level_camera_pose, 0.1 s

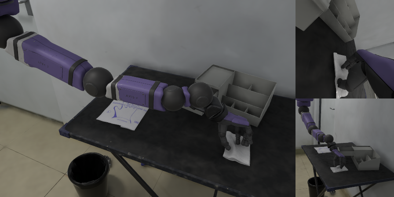R 290 574 556, 19 92 -34, 91 -4 41, 35, tips 14 20 122, 21 66 123, 4 74 123, -12 73 120, -28 75 108. Base. Camera 1352, 0 57 82, 100 0 0
R572643389519592466591496541035t500500500i500500500m500500500r500500500l500500500 B500500500

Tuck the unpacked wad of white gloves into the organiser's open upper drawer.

R572644389519592466591496541026t501505500i500494499m500497500r500494500l500495500
